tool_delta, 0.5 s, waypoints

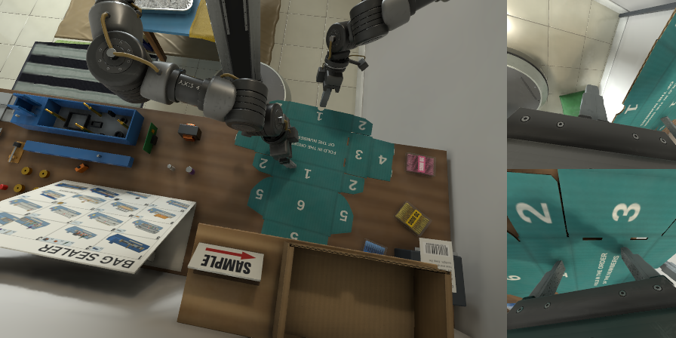R 93 658 239, 41 91 1, -2 0 100, 99. L 218 705 419, -7 90 -43, -15 -44 -89, 0. Base. Camera 1456, -3 97 26, 100 3 0

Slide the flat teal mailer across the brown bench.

R500506509497500493501 L501500501500500500501 B500500500
